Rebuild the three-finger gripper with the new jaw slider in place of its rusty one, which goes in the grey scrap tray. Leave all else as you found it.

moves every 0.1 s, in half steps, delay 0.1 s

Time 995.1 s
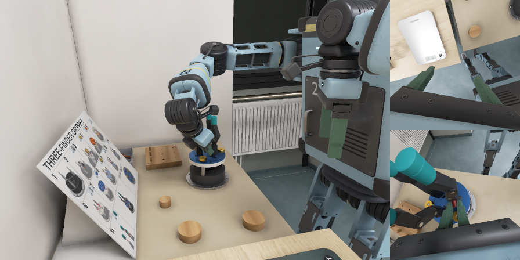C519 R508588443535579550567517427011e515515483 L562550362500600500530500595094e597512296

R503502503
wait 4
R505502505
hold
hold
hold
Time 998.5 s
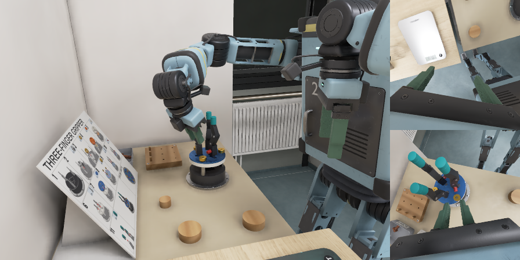C519 R497570434526589538570510429025e515507480 L562550362500600500530500595094e597512296

R448422478451482528540
R459436480462484522540
R467450484471488518529
R478466489480492514500
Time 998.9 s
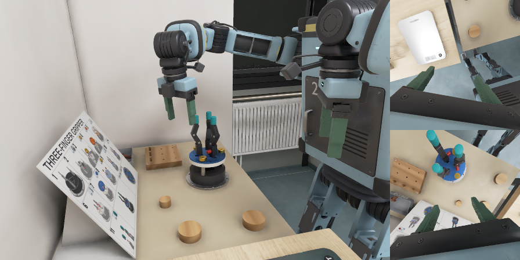C519 R486553429504600506578501437090e516497496 L562550362500600500530500595094e597512296

R487480495488496508500
R494492499
R498498500498500502500
hold
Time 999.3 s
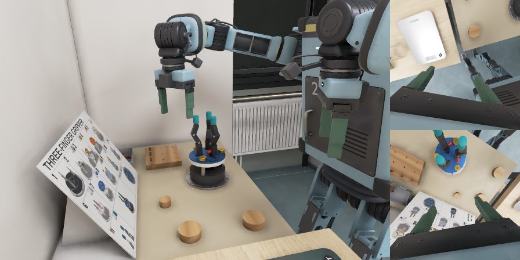C519 R484551428500600500579500439090e517496498 L562550362500600500530500595094e597512296

hold
hold
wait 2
Re503484497
Re508468494
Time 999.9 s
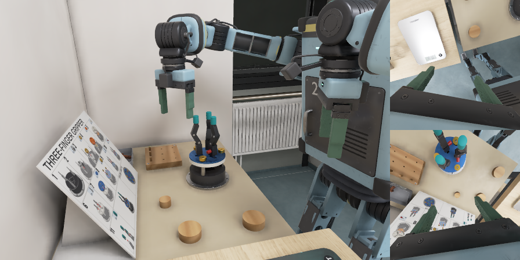C519 R484551428500600500579500439090e517496499 L562550362500600500530500595094e597512296

Re510462492
Re512462491
Re511464488
Re513462487
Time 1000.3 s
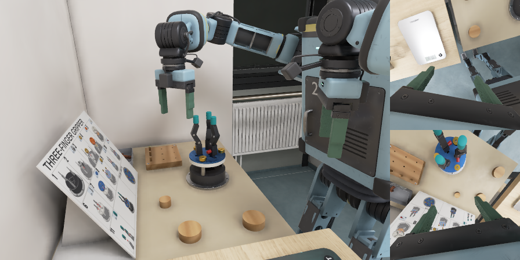C519 R484551428500600500579500439090e520486497 L562550362499600500530500595094e597511296

hold
hold
R500502500
hold
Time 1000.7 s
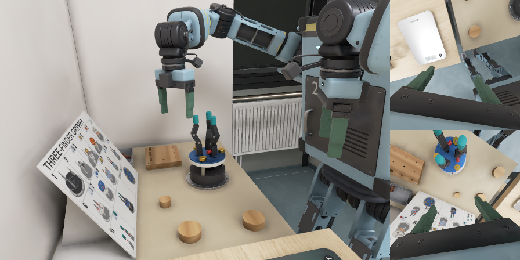C519 R484551428500600500579500439090e521484496 L562550362500600500530500595094e597512296

hold
R500500500500500500460
R499504506498508498460
R497508514497522497460
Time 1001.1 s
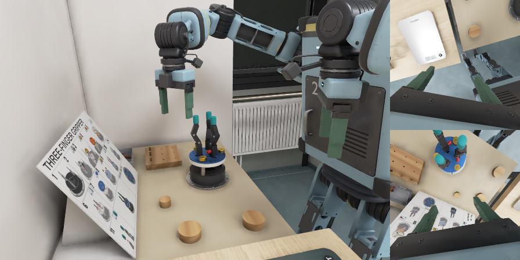C519 R484551428500600500578499437070e520484496 L562550362499600500530500595094e597512296

R494516527493542494460e501502531
R493522541490558490464e502504544
R490530551489574485500
R491530555488584481500
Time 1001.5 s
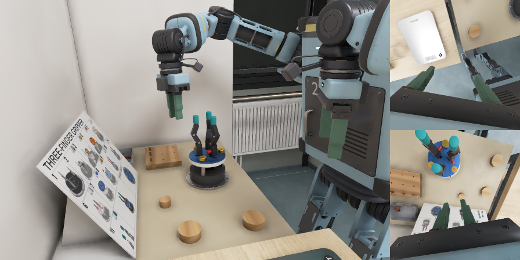C519 R483555435505600493552492415021e521485502 L562550362500600500530500595094e597512296

R495536558489586477500
R496536561491586475500
R499536559494586472500e509532561
R503536558497584469500e511534558
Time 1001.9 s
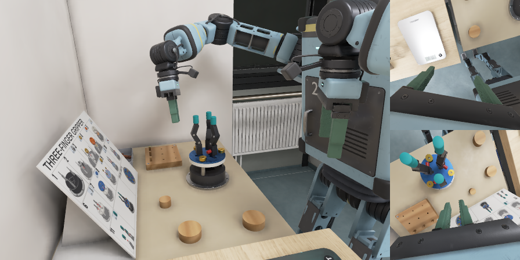C519 R482563449514597478479481404020e523491519 L562550362499600500530500595094e597512296

R510538556500584465500e514534556
R517536551500584463500e517538559
R528538547501582461500
R536534541503578462500e524536557
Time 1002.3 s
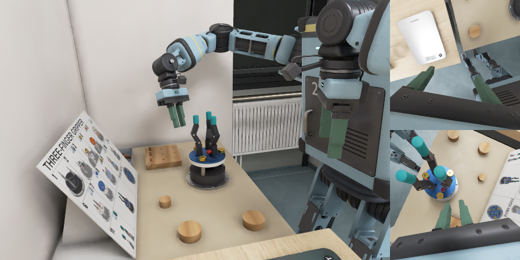C519 R484571459522592468428493431020e525497528 L562550362500600500530500595094e597512296

R540534530505568462500e522532546
R541536518504556466500
R535536500504540474500
R527536488504524484500
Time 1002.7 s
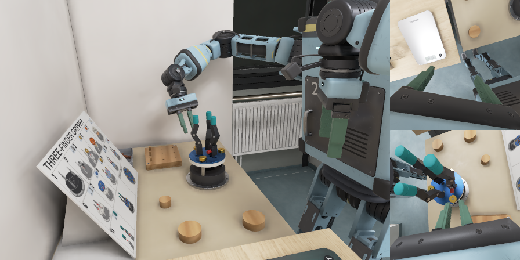C519 R493578465527587458405516472020e530504538 L562550362499600500530500595094e597512296

R516528483e496520499
R509516486500502498500e498520500
R503506495
R500500498
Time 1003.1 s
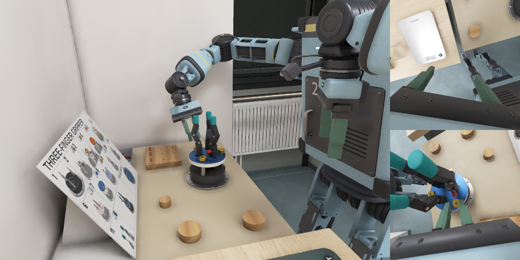C519 R496583462529586457405521479020e530507538 L562550362499600500530500595094e597511296

hold
hold
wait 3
R501506496
R502510490
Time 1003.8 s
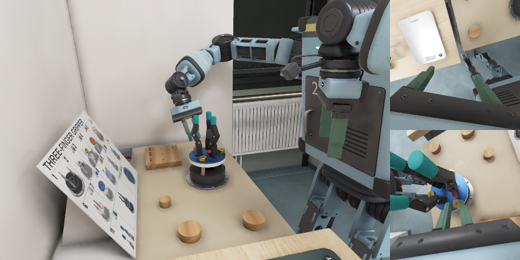C519 R496583462529586457405521479020e529508538 L562550362500600500530500595094e597512296

R506516483
R509520477498502500500
R506518481
R503510488500500502500
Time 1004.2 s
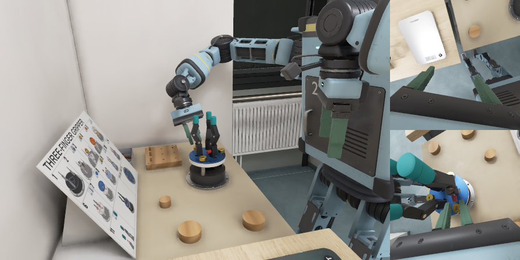C519 R498587458529585456405522479020e528509536 L562550362500600500530500595094e597512296

R501504494
R502502498500500500500
hold
R500500500500500500489
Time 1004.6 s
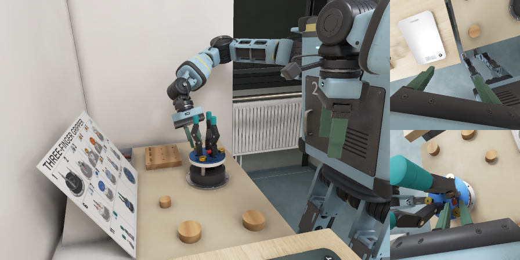C519 R498588457528585456404521479020e528509536 L562550362500600500530500595094e597512296

hold
hold
hold
R500500498500500500497
hold
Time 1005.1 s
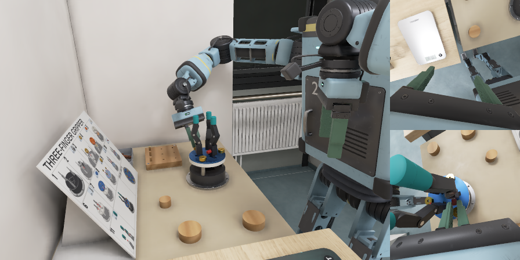C519 R498588457528585456404521479011e527509536 L562550362500600500530500595094e597512296

R501500496
R501500494
R502500492
R501500494
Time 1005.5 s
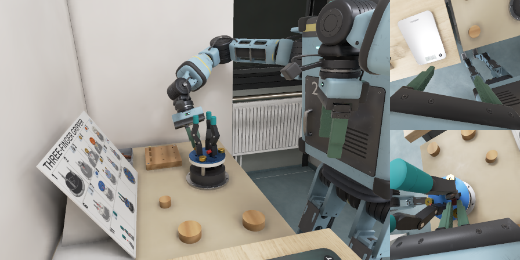C519 R498588456528585456404521479011e527509535 L562550362500600500530500595094e597512296

R501500494
R502500492
hold
hold
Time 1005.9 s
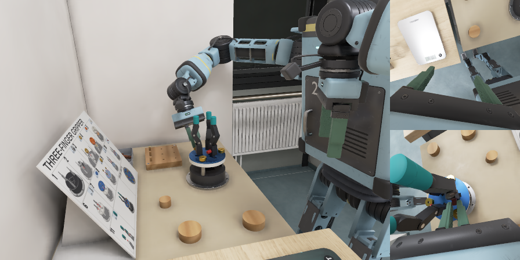C519 R498588456528586457404521479011e527509535 L562550362500600500530500595094e597512296

hold
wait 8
R501500496
R500500498500500500513
hold
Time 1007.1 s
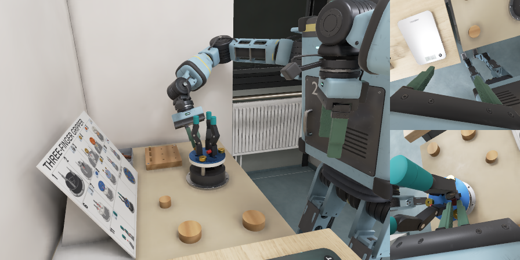C519 R498588456528586457404521479012e527509535 L562550362500600500530500595094e597512296

hold
hold
R500498502
R495488511
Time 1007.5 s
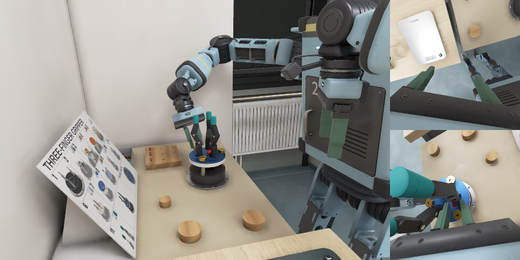C519 R498588455528586457404521479024e527509535 L562550362500600500530500595094e597512296

R489476520
R476458533499494504500
R463444537498484510500
R445446516497462524500
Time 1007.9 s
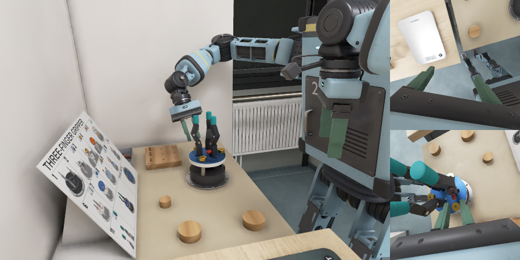C519 R493579462527586457405517474024e529507538 L562550362499600500530500595094e597512296

R433458487496438536500
R424462466497422542500
R421464459498414543540
R432462456498410543540e465482418
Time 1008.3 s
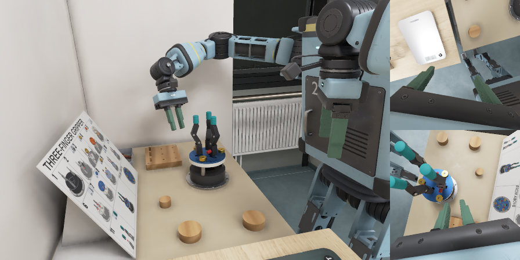C519 R478570457521592468431491428029e522504525 L562550362500600500530500595094e597512296

R449462453501408541540
R472460451504408538540
R496460444505406534532
R520462441508406528500
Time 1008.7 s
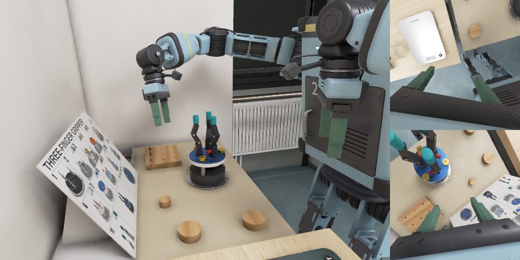C519 R471561446512598482498482402087e518500511 L562550362500600500530500595094e597512296

R539462439511408525500
R546464441510414521500
R543468448509426516500e502468464
R536476459509440512500
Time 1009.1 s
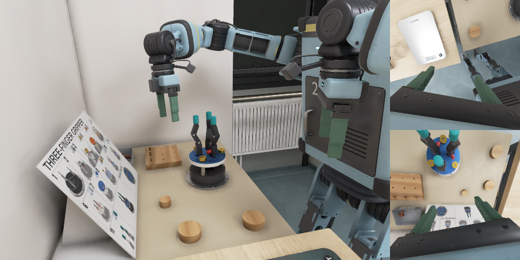C519 R480554433504600495559493420090e518493502 L562550362500600500530500595094e597512296

R528480469508452508500
R519488478505468503500
R511492486504482501500
R505496495502490500500
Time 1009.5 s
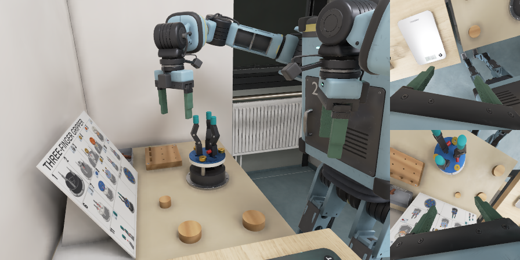C519 R484551428501600500578499437090e518491498 L562550362500600500530500595094e597512296

hold
hold
hold
hold
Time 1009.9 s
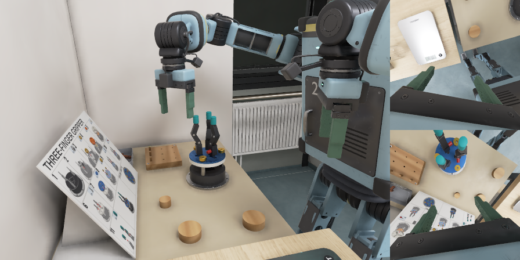C519 R484550428500600500580500439090e518491498 L562550362500600500530500595094e597512296

hold
hold
hold
hold
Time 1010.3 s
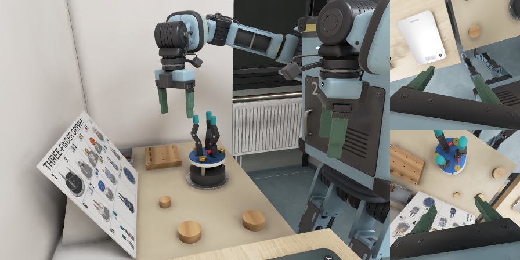C519 R484551428500600500580500439090e518491498 L562550362500600500530500595094e597512296

hold
hold
hold
hold
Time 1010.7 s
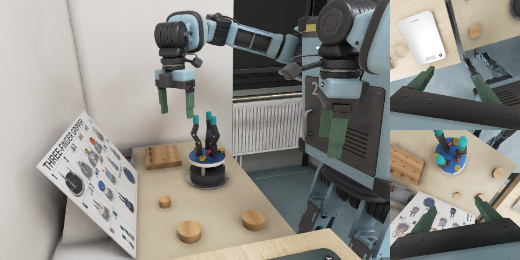C519 R484551428500600500579500439090e518491498 L562550362500600500530500595094e597512296

done
